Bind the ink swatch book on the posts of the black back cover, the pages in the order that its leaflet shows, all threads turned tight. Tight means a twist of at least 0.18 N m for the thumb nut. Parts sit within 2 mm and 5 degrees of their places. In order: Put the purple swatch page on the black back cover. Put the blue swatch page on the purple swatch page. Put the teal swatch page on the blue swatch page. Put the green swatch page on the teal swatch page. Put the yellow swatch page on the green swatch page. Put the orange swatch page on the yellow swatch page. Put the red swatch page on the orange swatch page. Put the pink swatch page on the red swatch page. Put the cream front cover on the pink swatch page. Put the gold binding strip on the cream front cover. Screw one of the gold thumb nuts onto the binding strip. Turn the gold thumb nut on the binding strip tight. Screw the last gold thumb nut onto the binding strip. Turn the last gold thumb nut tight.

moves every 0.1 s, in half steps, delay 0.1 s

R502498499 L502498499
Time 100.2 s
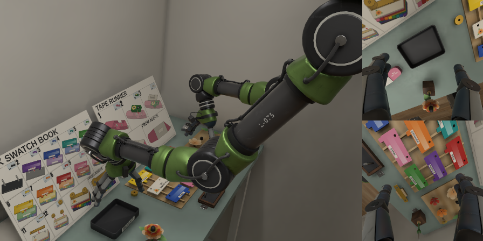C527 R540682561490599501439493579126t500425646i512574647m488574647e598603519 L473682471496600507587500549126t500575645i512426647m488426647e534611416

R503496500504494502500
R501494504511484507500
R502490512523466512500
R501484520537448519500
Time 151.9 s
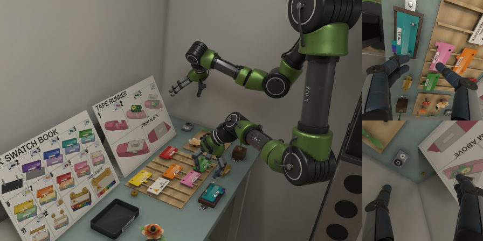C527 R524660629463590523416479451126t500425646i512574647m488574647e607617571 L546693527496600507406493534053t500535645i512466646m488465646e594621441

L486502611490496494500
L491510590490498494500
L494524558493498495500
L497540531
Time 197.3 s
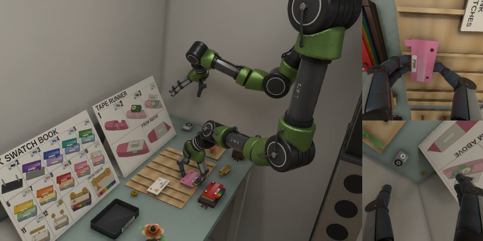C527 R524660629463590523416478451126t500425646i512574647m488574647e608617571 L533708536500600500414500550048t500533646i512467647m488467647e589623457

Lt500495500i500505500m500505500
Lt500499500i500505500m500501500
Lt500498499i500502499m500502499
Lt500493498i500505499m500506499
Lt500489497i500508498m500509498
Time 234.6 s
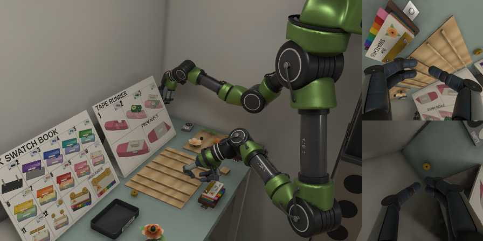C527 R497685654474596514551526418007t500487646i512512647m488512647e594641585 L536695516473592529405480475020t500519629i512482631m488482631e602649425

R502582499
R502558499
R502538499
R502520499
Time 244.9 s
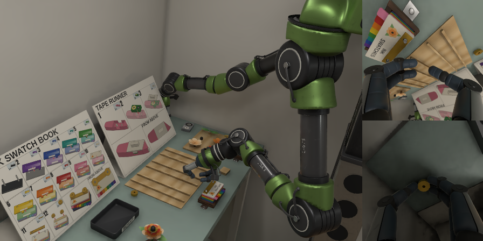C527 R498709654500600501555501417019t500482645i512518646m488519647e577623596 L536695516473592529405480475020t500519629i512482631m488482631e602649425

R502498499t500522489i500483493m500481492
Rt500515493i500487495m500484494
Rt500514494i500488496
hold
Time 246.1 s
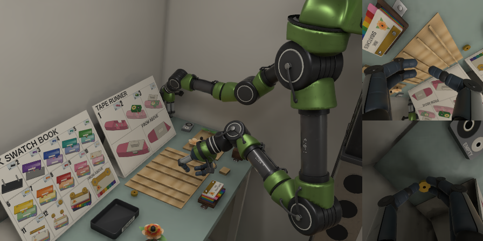C527 R503701651494600503554506416014t500485643i512515646m488518646e589637589 L529686514472592527406479474020t500519629i512482631m488482631e605650430

R607438438508502518500 L394416475493492508500
R609442428510498517500t500520490i500484493m500479491 L390414472495492507500
R605446418510494517500t500519491i500485493 L390414472495492507500
R593456404511488515500 L390412472495494507500
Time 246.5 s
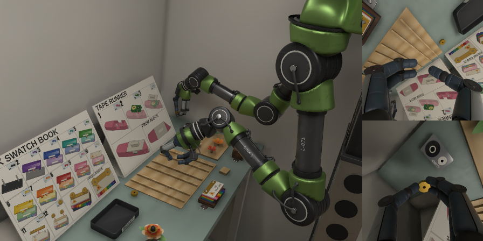C527 R520690643483598508551516416014t500485643i512515645m488518646e610650576 L511672510467592522408474471020t500519629i512482631m488482631e602654444

R578468390511482515500t500519492i500485494m500480492 L393412473495494507500
R558482378512476514500 L399418474494494506500
R542492371514470513500 L408428476494494506500
R530498366514466513500 L427442481
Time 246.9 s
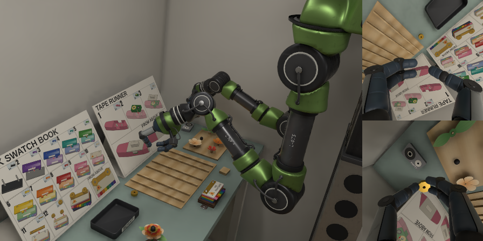C527 R534684626473596513556526422014t500485644i512514645m488518646e630656562 L493658505464591519410471468020t500519629i512482631m488482631e590657458

R527502364513464511500i500486494 L448456485497496504500
R525502365511464508500t500518492m500481492 L470472492
R525502365507462505500
R523502365506462503500
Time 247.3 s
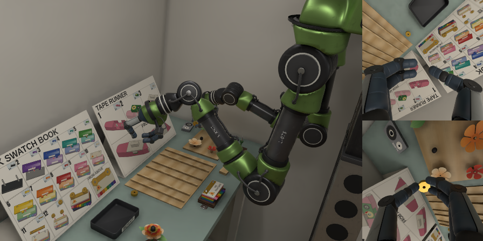C527 R538684604465592515568536437014t500485644i512514645m488518646e649656553 L483650503462591516411468467020t500519629i512482631m488482631e579656464

R523504365503460501500 L500498500
R523504365502460499500
R522504366499458498500
R523504365500460496500
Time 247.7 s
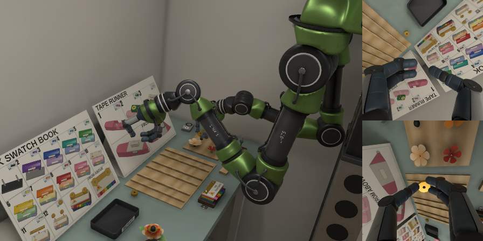C527 R542685582461592510580539454014t500485644i512514645m488518646e662653553 L482649502461591516411468467020t500519629i512482631m488482631e579656464

R523504365501460493500
R522502366502462487500
R522502366502464483500
R518502368502466476500
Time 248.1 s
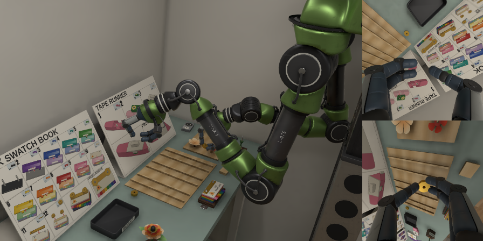C527 R546685560463593503590536474014t500485644i512514645m488518646e668652560 L482649503461591516411468467020t500519629i512482631m488482631e578656465

R518502368504468470500
R516502372504470466500
R516502377504472461500
R515502388502474462500
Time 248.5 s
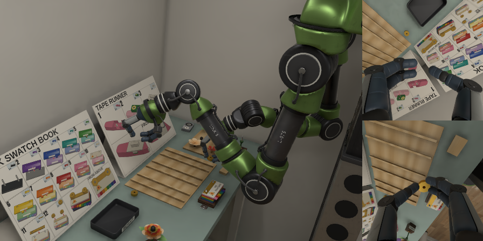C527 R549686538477597500597523493014t500485644i512514645m488518646e659654565 L482649503461591516411468467020t500519629i512482631m488482631e578656465

R514504403502478467500
R510510428501484474500
R507520455500490484500
R504522479
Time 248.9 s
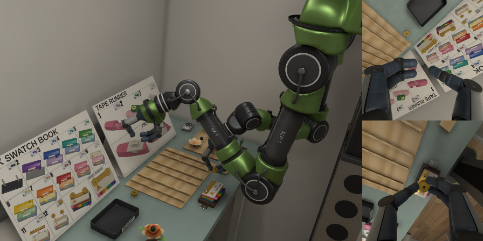C527 R552687522496600500600504506014t500485644i512514645m488518646e645656561 L482649502461591516411468467020t500519629i512482631m488482631e579656465

R502514492498498497500t500511496i500491497m500485495
Ri500492497m500486495
R502500499
hold
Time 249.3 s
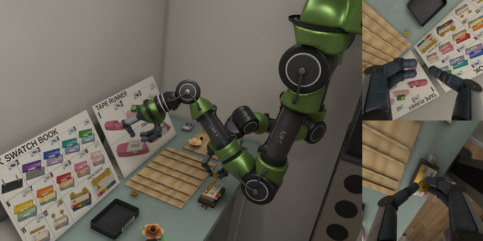C527 R553690519500600500600500508015t500484644i512515645m488518646e643656560 L482649503461591516411468467020t500519629i512482631m488482631e579656464

hold
hold
hold
R501500502t500511496i500492497m500487495
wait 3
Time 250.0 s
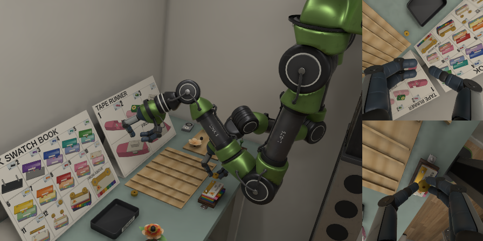C527 R553690519500600500600500508015t500484644i512515645m488518646e643656560 L482649502461591516411468467020t500519629i512482631m488482631e579656464

hold
Rt500510496i500493497 L502496499
Re503492501 L502490499e500492500
R503500501e504484503 L502484499e500484500
Rt500511496e506476503 L503476501e502476499
Re506470503 L504470500e502470499
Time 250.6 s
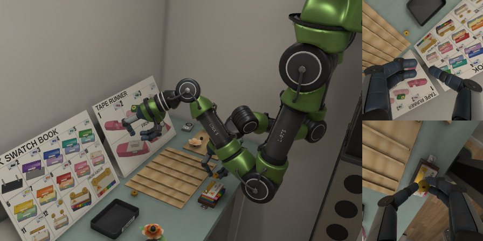C527 R553690519500600500600500508015t500484644i512515645m488517646e644655560 L482648502461591516411468467020t500519629i512482631m488482631e578655465

Rt500512496i500492497m500487495e506464503 L504464500e500464500
R502500499e506458503 L502458499e500460500
Re506454503 L502454499e500454500
Re506450503 L502450499e500450500
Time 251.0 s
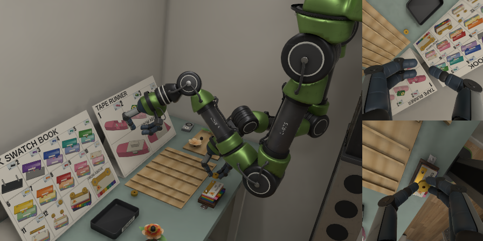C527 R553690519500600500600500508015t500484645i512515645m488517646e645650561 L482642502461591516411468467020t500519629i512482631m488482631e579650464

Re506446503 L503448501e500448500
Re506446503 L503446501e500446500
Re504446503 L503444501e498446501
Re503446501 L502442499e498446501
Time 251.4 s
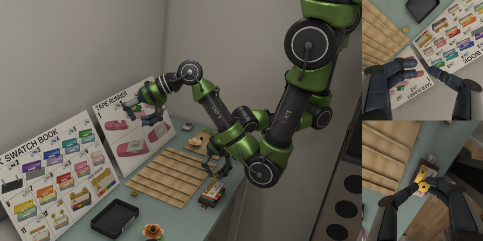C527 R553690519500600500600500508015t500484645i512515645m488517646e646641562 L482633502461591516411468467020t500519629i512482631m488482631e578641464

Rt500511496i500493498m500488496e501446502 L502442499e498446501
Re500446500 L502442499e498446501
Re500446500 L503446501e500446500
Rt500510496e497446499 L503448501e502446499
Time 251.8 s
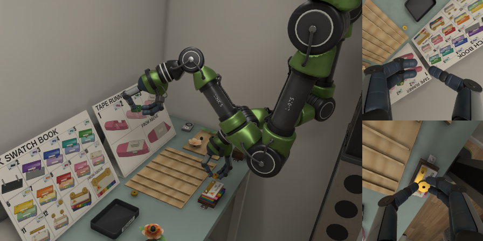C527 R553690519500600500600500508015t500484645i512515645m488517646e646632562 L482625502461591516411468467020t500519629i512482631m488482631e578632465

R502498499e496450497 L504452500e503450498
Re496456497 L503458498e502456499
Re496464497 L503464498e500464500
Re497470499 L502468499e500470500
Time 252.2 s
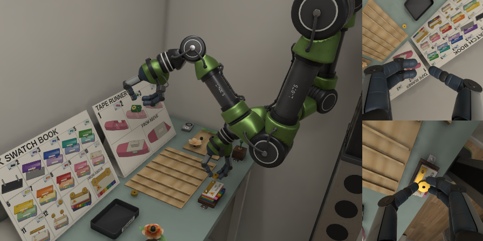C527 R553690519500600500600500508015t500484645i512515646m488517646e645624561 L482616502461591516411468467020t500519629i512482631m488482631e579624464

R503496501 L502474499e498476501
L503482501e498482501
L503490501
L503494501
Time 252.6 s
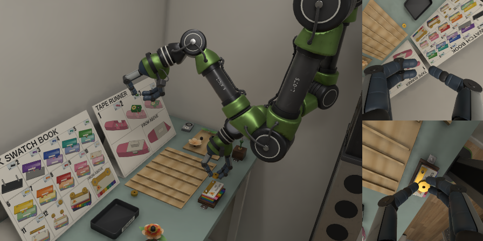C527 R553690519500600500600500508015t500484645i512515646m488517646e645620561 L482612502461591516411468467020t500519629i512482631m488482631e579619464

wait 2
R500498500
R497498499 B498499500
R490498499 B496497500
R485498497 B494496500
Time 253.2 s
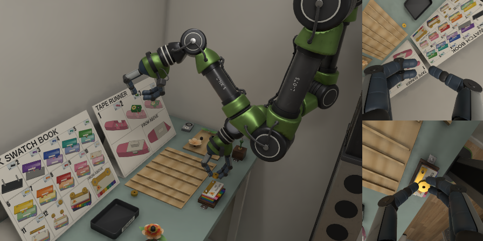C527 R553690519500600500600500508015t500484645i512515646m488517646e645619561 L482612502461591516411468467020t500519629i512482631m488482631e579619464

R480498497 B492494500
R476498498 B490493500
R470498496 B488492500
R467498498 B487492500
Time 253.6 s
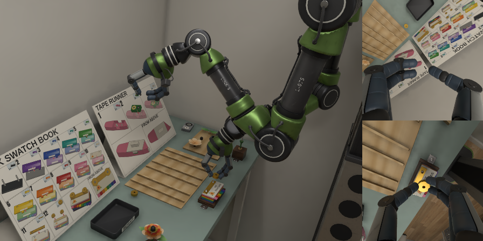C527 R553690519500600500600500508015t500484645i512515646m488517646e646619560 L486612503461591516411468467020t500519629i512482631m488482631e583619465

R463498495 B487491500
R463498495 B487491500
R463498495 B487491500
R466498496 B488492500
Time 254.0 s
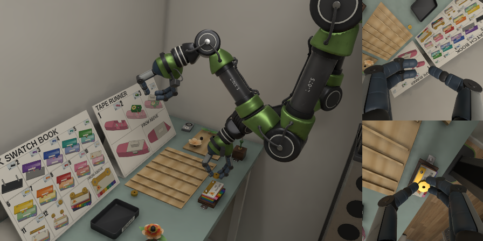C527 R553690519500600500600500508015t500484645i512515646m488517646e647619558 L491612504461591516411468467020t500519629i512482631m488482631e589619466

R469498497 B489493500
R473498497 B491494500
R477498497 B492495501
R485498497 B495496501
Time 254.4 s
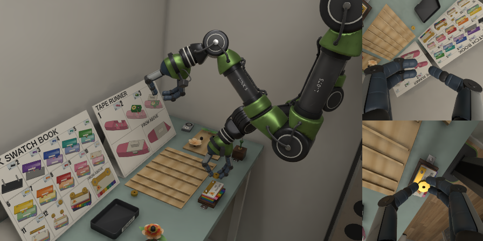C527 R553690519500600500600500508015t500484645i512515646m488517646e648619556 L498612504461591516411468467020t500519629i512482631m488482631e594619466

R490500499 B497498500
hold
hold
hold
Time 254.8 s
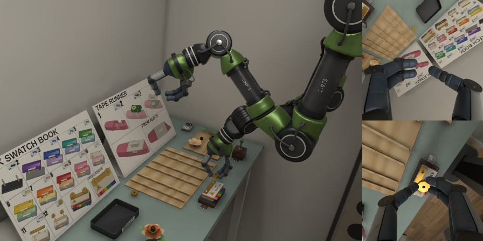C527 R553690519500600500600500508015t500484645i512515646m488517646e647619556 L499612505461591516411468467020t500519629i512482631m488482631e596619467

hold
hold
hold
hold
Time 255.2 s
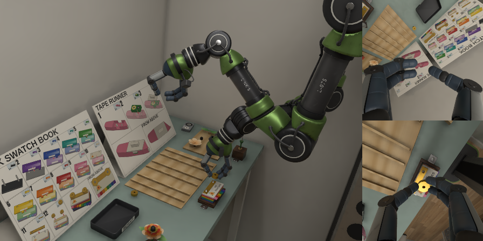C527 R552690519500600500600500508015t500484645i512515646m488517646e647619556 L499612504461591516411468467020t500519629i512482631m488482631e596619467

hold
R501506502
R501512502
R501512502
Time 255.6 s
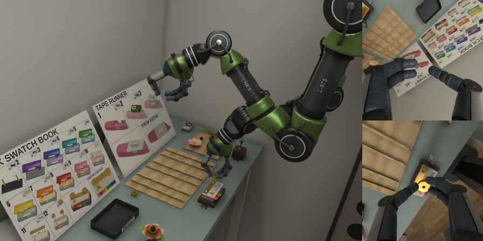C527 R552690519500600500600500508015t500484645i512515646m488517646e647619556 L499612504461591516411468467020t500519629i512482631m488482631e596619467

R503508501
R503504501
hold
hold
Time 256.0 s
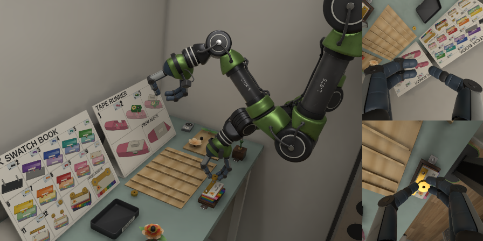C527 R552692519500600500600500508015t500484645i512515646m488517646e647619556 L499612504461591516411468467020t500519629i512482631m488482631e596619467

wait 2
R502500503
R502500508
R502502512
R501504513
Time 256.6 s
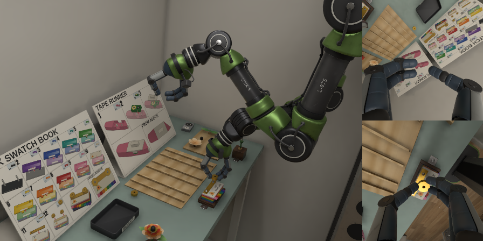C527 R552692520500600500600500508015t500484645i512515646m488517646e647619556 L499612504461591516411468467020t500519629i512482631m488482631e596619467

R501506513
R502508512503500501500
R503510510
R503510510
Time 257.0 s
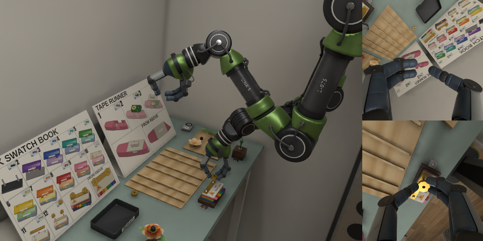C527 R552694522500600500600500508015t500484645i512515646m488517646e647619556 L499612504461591516411468467020t500519629i512482631m488482631e596619467

R502508508
hold
R502504503
hold
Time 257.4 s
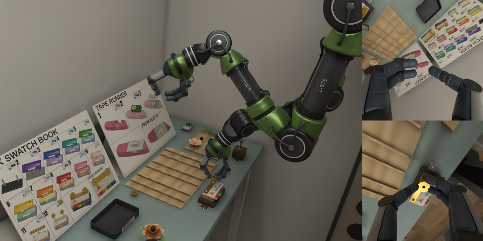C527 R552695523500600501600500508015t500484645i512515646m488517646e648619556 L499612504461591516411468467020t500519629i512482631m488482631e596619467

R502506499
R502506499
R502508499
R503506501
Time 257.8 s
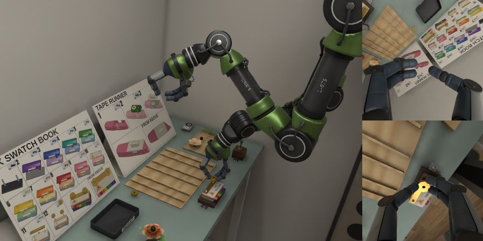C527 R552696523500600501600500508015t500484645i512515646m488517646e647619556 L499612504461591516411468467020t500519629i512482631m488482631e596619467

R503506501
R503504501
hold
hold
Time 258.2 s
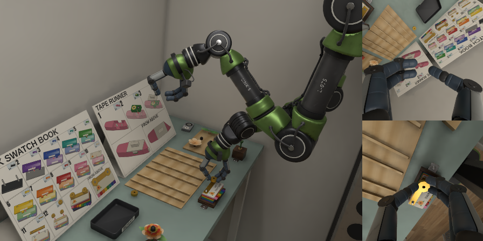C527 R552697523500600501600500508015t500484645i512515646m488517646e647619556 L499612504461591516411468467020t500519629i512482631m488482631e596619467

hold
R503500501498526501500
R503500501497554499500
R504500500497588499500
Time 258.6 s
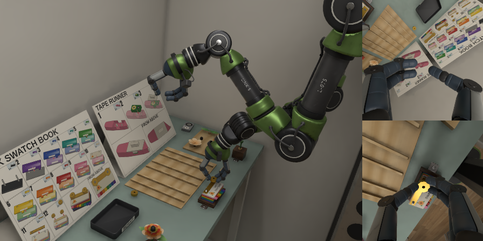C527 R552697524500600500600500502015t500484645i512514646m488517646e647619556 L499612504461591516411468467020t500519629i512482631m488482631e596619467

R504500500500608500500
R504500500500620500500t500512495i500493497m500487495
R504500500501624502500t500514494i500492496m500486494
R504500500500624500500t500516494i500490496m500485494
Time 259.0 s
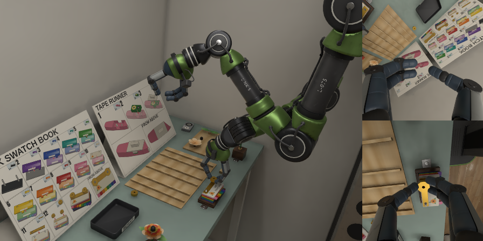C527 R553698524500600499583499445015t500483644i512514645m488517646e642618553 L499612504461591516411468467020t500519629i512482631m488482631e596619467

R503498498502626499500t500517493i500489496m500484493
R503498498502626499500t500519492i500488496m500482493
R503498498501626497500i500488495
R503500498501624497500
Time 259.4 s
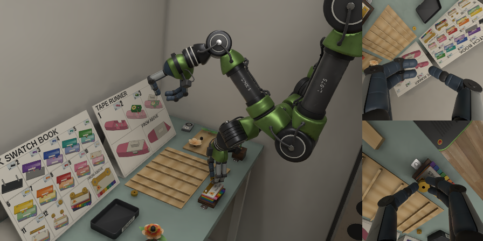C527 R553698524499600499535499406014t500484644i512514645m488517646e632616547 L499612504461591516411468467020t500519629i512482631m488482631e596619467

R503500498501624497500t500518492i500489495
R503498498501624497500
R503498496501626497500
R503498496498626497500
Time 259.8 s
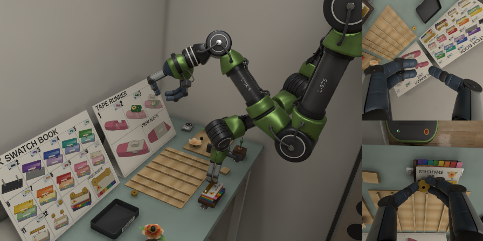C527 R553698523499600500457499410014t500484644i512513645m488517646e620611542 L499612504461591516411468467020t500519629i512482631m488482631e596619467

R503500496498626497500
R502500499496626497500
R502498499497626499500
R502498499497626499500
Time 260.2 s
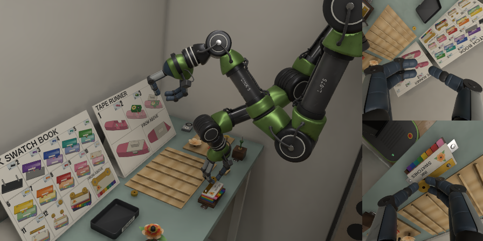C527 R553698523499600500408499461014t500484644i512514645m488517646e612607543 L499612504461591516411468467020t500519629i512482631m488482631e596619467

R501500497497626499500
R501500497497626499500
R501500497497626499500
R500498500497626499500
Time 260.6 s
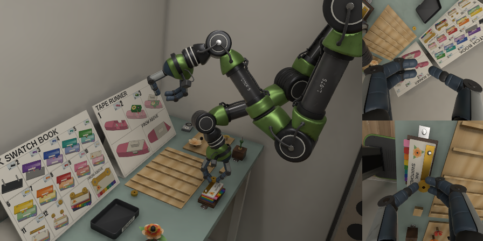C527 R553698522499600501405499531014t500484644i512514645m488517646e613609547 L499612504461591516411468467020t500519629i512482631m488482631e596619466

R500500500496626500500
R500500500496626500500
R500500500497626502500
R501500502497626502500
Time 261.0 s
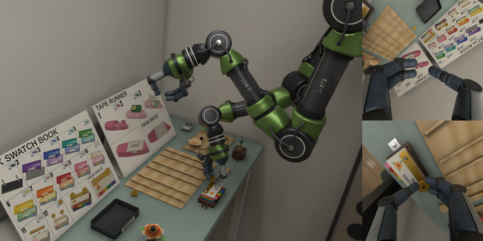C527 R552698522500600501449499586014t500484644i512514645m488517646e622613553 L499612504461591516411468467020t500519629i512482631m488482631e596619466

R501500502498626501500
R501500502498626501500
R501500502498626501500
R501500502499626503500
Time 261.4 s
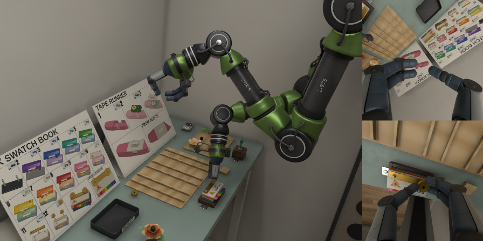C527 R552698523501600501518499598014t500484644i512514645m488517646e634617555 L499612504461591516411468467020t500519629i512482631m488482631e596619466

R501500502499622503500
R503498501500610504500
R503498501498594505500t500514494i500492497m500486494
R502498499498562505500t500505498i500497499m500495498
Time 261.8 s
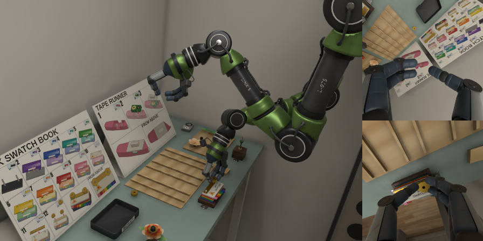C527 R552698523502600500571498570014t500484644i512514645m488517646e644619556 L499612504461591516411468467020t500519629i512482631m488482631e596619467

R502500499499534503500t500499500i500501500m500501500
R502498499t500498500i500502500m500502500
R502498499501498502500t500497500i500503500m500503500
R502498499501470502500t500497500i500503500m500503500
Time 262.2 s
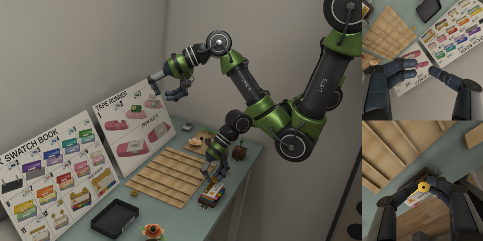C527 R552698523500600500588500548019t500482644i512516645m488519646e647619557 L499612505461591516411468467020t500519629i512482631m488482631e596619467

R502498499500436500500t500497500i500503500
R501498497500402500500i500503500
R501498497498380501500t500497501i500504501
R500498496498366501500m500501501
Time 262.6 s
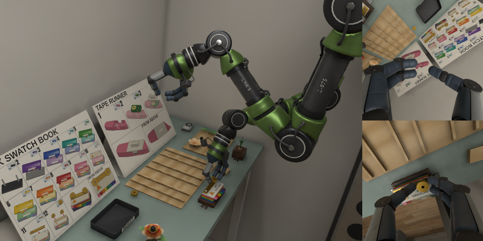C527 R552698523501600501564499577025t500478645i512519645m488522646e645619557 L499612504461591516411468467020t500519629i512482631m488482631e596619467

R500498496498356501500t500498501i500503501
R500498496498352501500m500501500
R503498496498350501500t500499500
R503498498499350498500
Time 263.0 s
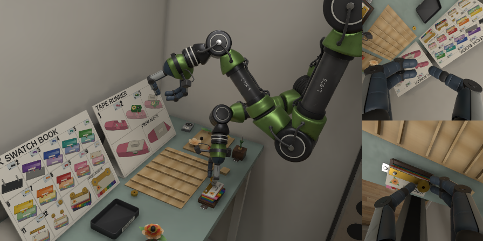C527 R552698523499600500488499599029t500476646i512523646m488523647e634617555 L499612504461591516411468467020t500519629i512482631m488482631e596619467

R505498497501350497500
R506498499501350497500i500501500
R507498501502350499500
R505498502502350499500
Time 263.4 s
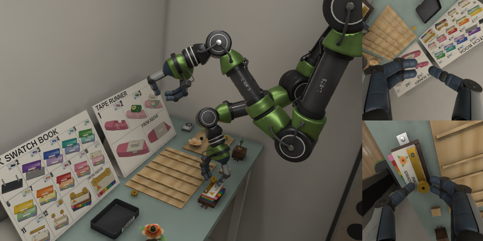C527 R552698522499600499424499565030t500476645i512523646m488523646e619612551 L499612504461591516411468467020t500519629i512482631m488482631e596619466

R506496503502350499500
R506496503503352498500
R506498503504352500500
R505500504504350500500
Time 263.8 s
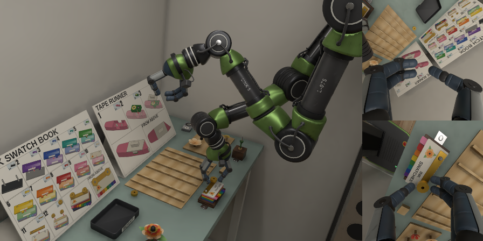C527 R553698522500600498403499474030t500476645i512524646m488523646e611607545 L499612504461591516411468467020t500519629i512482631m488482631e596619466

R503498505504350503500
R503498505504350503500
R503498505502350503500
R501498506502350503500
